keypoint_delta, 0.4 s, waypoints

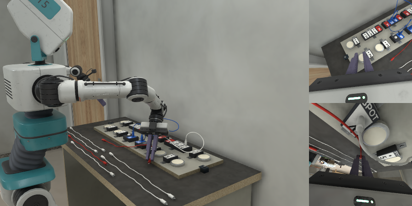R -34 513 1230, -17 77 -62, 96 -1 -27, 11. L -330 375 1785, 56 82 11, 19 0 -98, 19. Base. Camera 554, -1 21 98, 100 3 0

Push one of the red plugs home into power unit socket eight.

R497371507535544571513542572 L500500500 B500500500
